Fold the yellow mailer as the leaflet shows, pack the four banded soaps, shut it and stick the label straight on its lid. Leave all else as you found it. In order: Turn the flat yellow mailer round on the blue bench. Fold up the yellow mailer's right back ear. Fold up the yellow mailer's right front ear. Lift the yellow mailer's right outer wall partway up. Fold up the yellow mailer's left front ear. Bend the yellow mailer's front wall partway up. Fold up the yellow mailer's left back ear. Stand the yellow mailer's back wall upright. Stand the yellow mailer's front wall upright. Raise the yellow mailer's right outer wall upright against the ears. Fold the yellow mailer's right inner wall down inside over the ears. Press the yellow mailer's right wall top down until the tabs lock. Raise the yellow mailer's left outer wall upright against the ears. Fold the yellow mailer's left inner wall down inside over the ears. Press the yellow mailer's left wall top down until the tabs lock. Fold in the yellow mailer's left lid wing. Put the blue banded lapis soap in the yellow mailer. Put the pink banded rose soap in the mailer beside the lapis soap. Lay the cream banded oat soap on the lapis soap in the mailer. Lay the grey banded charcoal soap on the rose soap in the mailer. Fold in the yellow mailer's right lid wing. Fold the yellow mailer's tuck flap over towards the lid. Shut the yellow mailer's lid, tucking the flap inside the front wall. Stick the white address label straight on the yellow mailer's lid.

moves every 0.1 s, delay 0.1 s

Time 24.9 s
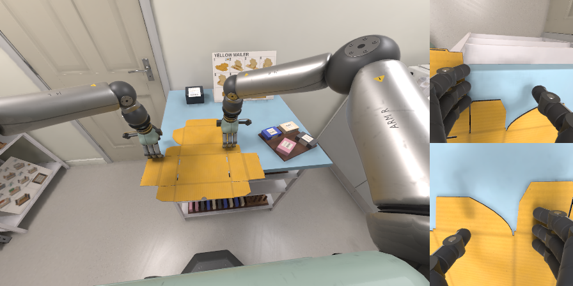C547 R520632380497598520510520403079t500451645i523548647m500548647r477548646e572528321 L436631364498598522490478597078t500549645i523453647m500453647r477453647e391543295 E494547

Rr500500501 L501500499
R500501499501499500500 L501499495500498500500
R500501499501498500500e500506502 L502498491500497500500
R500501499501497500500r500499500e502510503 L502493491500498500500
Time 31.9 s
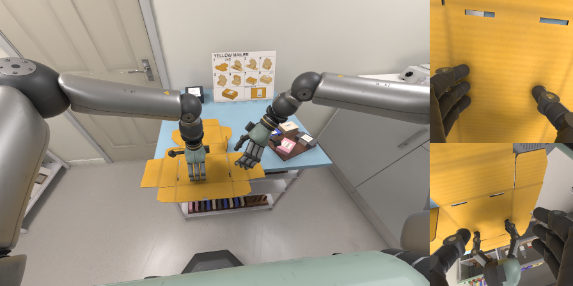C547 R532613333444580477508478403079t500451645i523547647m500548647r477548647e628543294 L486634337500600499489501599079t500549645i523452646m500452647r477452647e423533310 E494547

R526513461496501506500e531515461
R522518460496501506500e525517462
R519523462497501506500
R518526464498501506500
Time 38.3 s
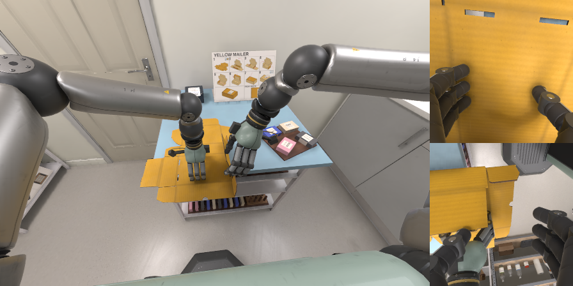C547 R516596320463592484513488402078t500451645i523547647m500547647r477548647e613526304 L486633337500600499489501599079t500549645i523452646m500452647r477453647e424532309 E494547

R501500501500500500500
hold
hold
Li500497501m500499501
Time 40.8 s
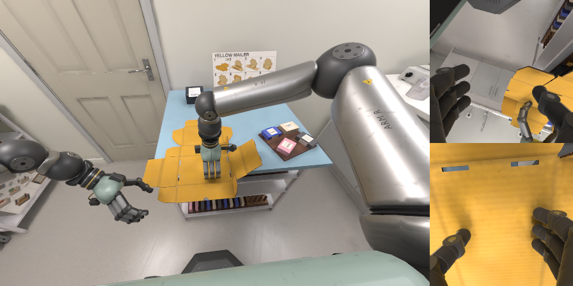C547 R501635338500600500509500400079t500451645i523547647m500548646r477548646e566532323 L444625296571569486492528596080t500550645i523452647m500452646r477452647e359553239 E494547

R501510499
hold
Rt500500501
hold
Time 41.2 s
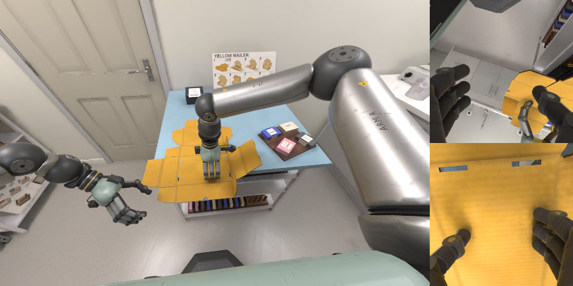C547 R500635339500600499509499400079t500451644i523548646m500548646r477548646e566532324 L444625296571569486492528596080t500550645i523452647m500452646r477452647e359553240 E494547

hold
hold
Rr500499501 L501499501
Ri500500501 L502499502
Rt500499501
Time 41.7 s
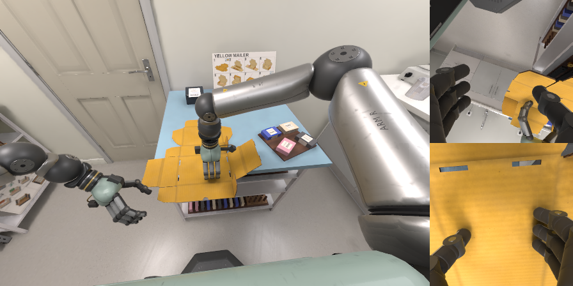C547 R500635339500600500509500400079t500451645i523548646m500548646r477548646e566532324 L444625296571569486492528596080t500550645i523452647m500452646r477452647e359553241 E494547

hold
Rm500499501
hold
L500506499501500499500
Rr500498501 L499525498504499497500
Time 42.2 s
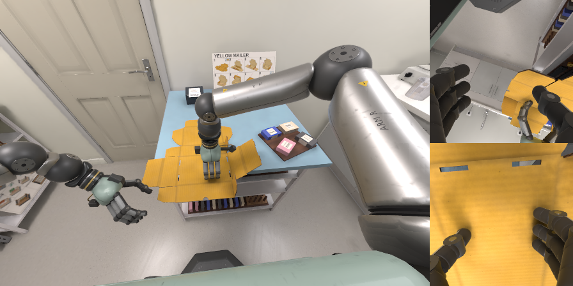C547 R500635339500600500509500400079t500451645i523548647m500548646r477548646e566532324 L444625297571569486492528596080t500550645i523452647m500452646r477452647e359553241 E494547

Rt500498500 L501540497505499496500
L508537498505499496500
L516525500504498496500
L522507501501498497500
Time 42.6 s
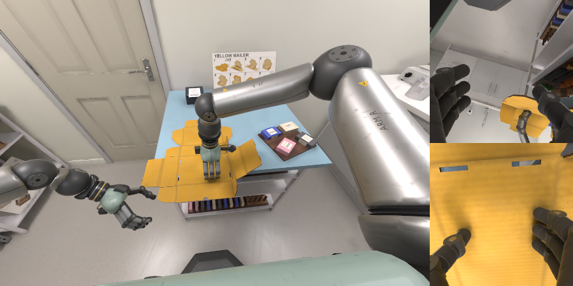C547 R500635339500600500509500400079t500451645i523548647m500548647r477548647e566532324 L446640296575565491492522597080t500550645i523453647m500452646r477452647e359558242 E494547

Rt500498500 L523489502498499498500
L516474503495500500500
L509464503492501502500e501486510
L508462503489502503500e505483517
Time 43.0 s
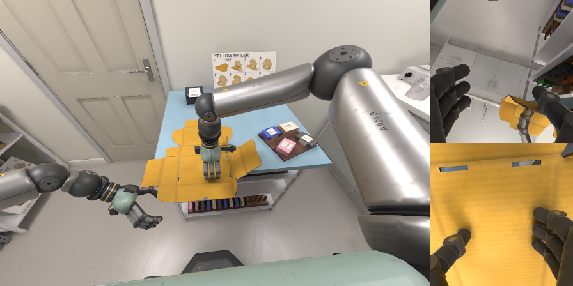C547 R500635339500600499509499400079t500451645i523548647m500548647r477548647e566532324 L454634297576564489491527596080t500549645i523453647m500452646r477452647e360555246 E494547

Rt500498500 L513464504488503505500e507485526
L523470505491504507500
L531478505495504509500
L537489504497505510500
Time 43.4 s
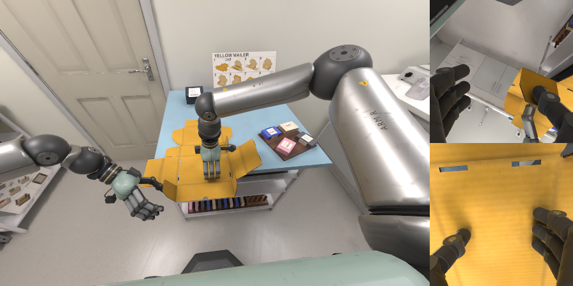C547 R500634339500600499509499400079t500451645i523547647m500548647r477548647e566532324 L461619298569568476492540591080t500550645i523453647m500452646r477452647e364548260 E494547

L538501504498505510500t500499500
Rr500498501 L535512503499504509500
L530519503500504508500e530495543
L520522502500503506500
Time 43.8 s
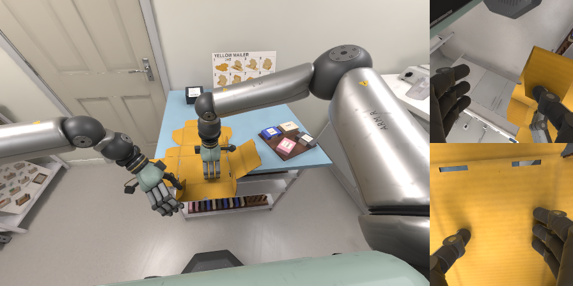C547 R500634338500600499509499400079t500451645i523547647m500548647r477548647e565532324 L476621299556577470492541591079t500549645i523453647m500452646r477452647e376544280 E494547

L511519501500502504500
L504511499
hold
Ri500500499
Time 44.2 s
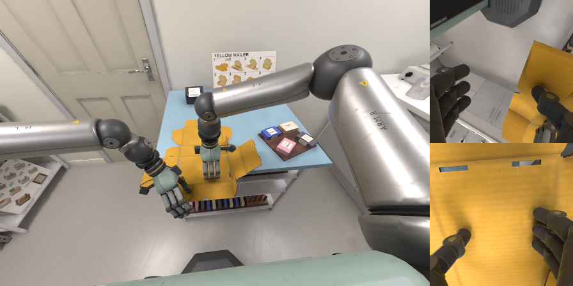C547 R500635338500600499509499400079t500451645i523548647m500548647r477548647e565532324 L480628300552580469492540591078t500548645i523453647m500452646r477452647e380545285 E494547

Lt500501500
L502500501501500502500
L507497504506502507500
Ri500500501 L511494507510503511500
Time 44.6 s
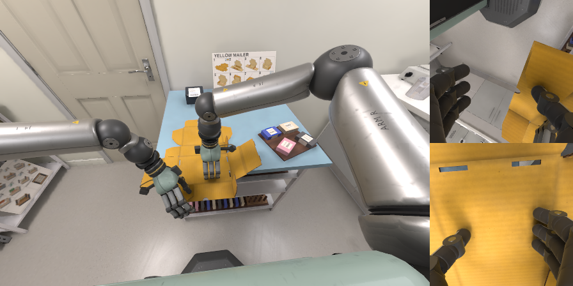C547 R500635338500600499509499400079t500451645i523547646m500548647r477548647e566532324 L480628300549582470492538592078t500548645i523453647m500452646r477452647e383543288 E494547

L512494507512503513500
L510497506513503513500t500502500
L507502505514501512500
L505506504514500511500e529483516
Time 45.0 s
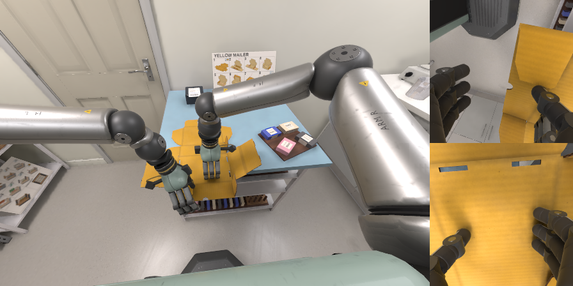C547 R500635338500600499509499400079t500451645i523548647m500548647r477548647e565532324 L484626303532594486490518598079t500549645i523453647m500452646r477452647e394535296 E494547

L503509503514500511500t500501500
L502511503515500511500
L502512503515499510500t500499500
L502512503515499510500
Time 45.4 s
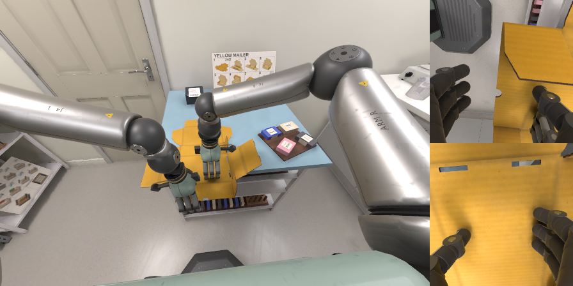C547 R500635338500600499509499400079t500451645i523548647m500548647r477548647e565532324 L485631306515599507489494599080t500550645i523453647m500452646r477452647e409530303 E494547

L501513503515499511500
Rr500498500 L501512504514499510500
L502510508511500508500
L500507511508500505500
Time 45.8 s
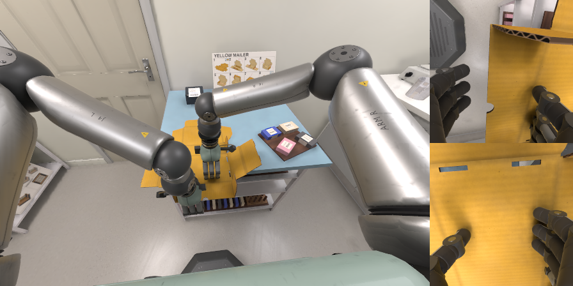C547 R499635338500600499509499400079t500451645i523548647m500547647r477548647e565532324 L485636308501596529490471595079t500549645i523453647m500452646r477452647e429529310 E494547

R501510499 L498503515504500503500
L497497516e494497498
L498487511499500499500e488488493
L497478506499500497500e478485490
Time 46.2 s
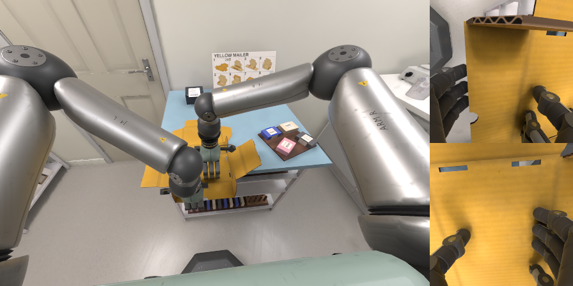C547 R500635338500600499509499400079t500451645i523548647m500547647r477548646e565532324 L484636315497594533492466594079t500549645i523452647m500452646r477452647e429527309 E494547

L494473508498501495500r500501500e464486485
Rt500498501m500501500r500498501 L490471512496502493500m500502500
L486474517496503492500r500503500
Rm500501500 L486478519497503491500r500504500
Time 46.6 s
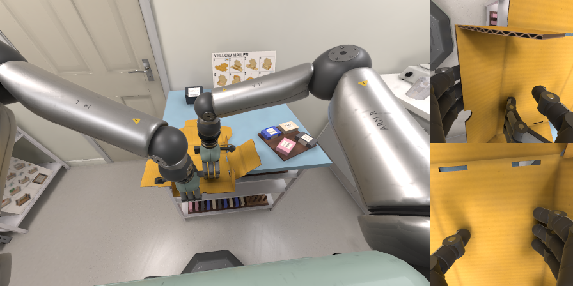C547 R499634338500600499509499400079t500450645i523547647m500547646r477547646e565532324 L482625318506595529491471595081t500549645i523451647m500451646r477450647e410522301 E494547

Ri500501500 L486483520497503492500i500502500m500503501
L488488519497502494500m500504501r500505500
Rt500498500 L493494512r500506500
hold
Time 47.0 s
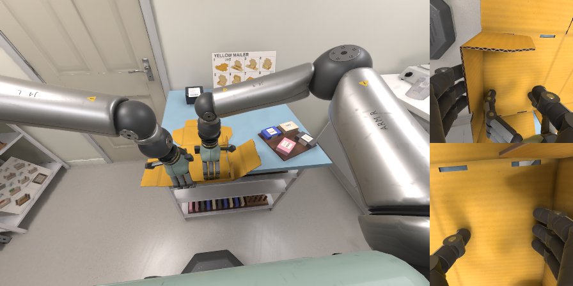C547 R500634339500600500509500400079t500451645i523547646m500547646r477547646e566532324 L477619326516595525491476597080t500549645i523451647m500451647r477450647e398524295 E494547

L499499501i500503500m500504500r500506499
L499499501
L499495500i500503500m500504499
Rm500501501 L498483498
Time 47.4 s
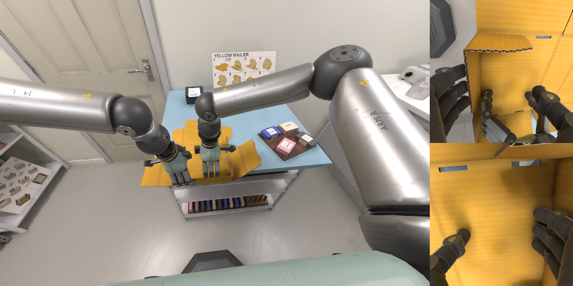C547 R500634339499600500509500400079t500451645i523547646m500547646r477547646e565532324 L477619326516595525491476597079t500549645i523452647m500452647r477452646e398524294 E494547

L494473500498501498500r500504500
Rt500498500 L484475508494501495500r500500501
L475484516489501492500i500501500m500499500r500497501e470507477
Ri500501501r500499501 L470489521487501490500i500499500m500498500e473512480
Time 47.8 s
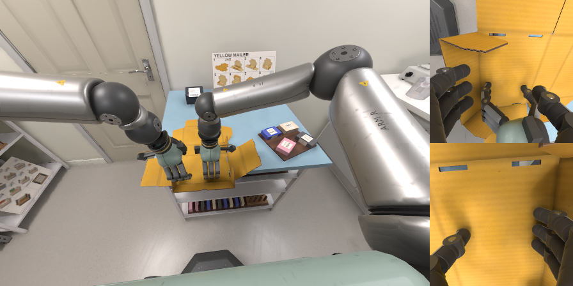C547 R500634339499600499509500400079t500450645i523547646m500547646r477547647e565532324 L472609328522596519491483598076t500549645i523454647m500455646r477455646e388523286 E494547

Rt500499500 L468492523486501489500e479513485
L469497523486500489500
R502510498503500500500 L471502524487500490500r500499500
R502509497509500500500 L473511525488500490500
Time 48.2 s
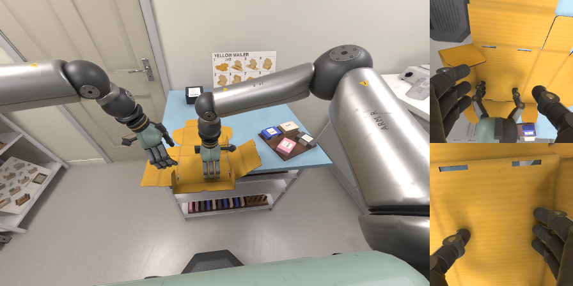C547 R500634339500600500509500400079t500450645i523548647m500548647r477547647e566532324 L459606337538592499490505599078t500549645i523453647m500453646r477453647e382528282 E494547

R502508496515499500500 L475518526489499491500
R503507496517499501500 L475526526490499491500
R503507496517500501500 L477530527491498492500
R503508497514500501500 L478532527492498492500
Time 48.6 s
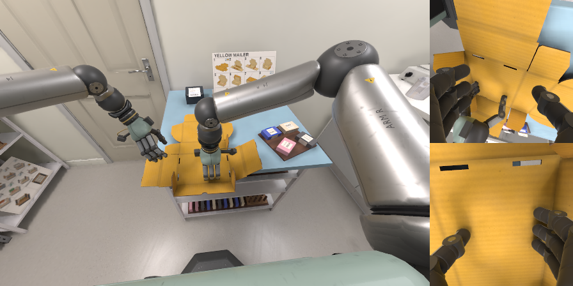C547 R500633338498598518509518402079t500450645i523548647m500548647r477547647e566529323 L448615348552584484492523597078t500549645i523453647m500453646r477453647e387536290 E494547

R502509499510500500500m500501500 L482529523493498493500
L493523514494498495500
L505516504496499497500
Rt500501500 L517508493499499498500
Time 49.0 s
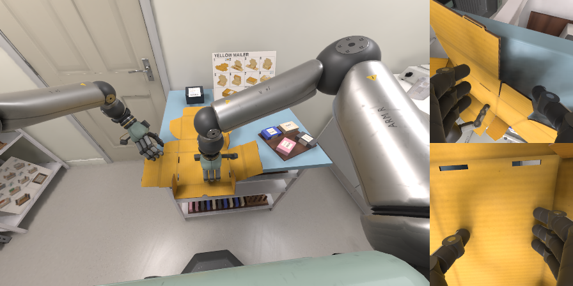C547 R500633337497596527509527404079t500450645i523548647m500547647r477547646e566528323 L443626356560577477492534594078t500549645i523453647m500453646r477453647e395543298 E494547

R502510502500500499500 L521502489501499499500
R502512503494500499500m500502501r500500501 L513498492502499500500
R502513504489500498500 L505495498502500500500
R502513504486500498500 L504492501503500499500
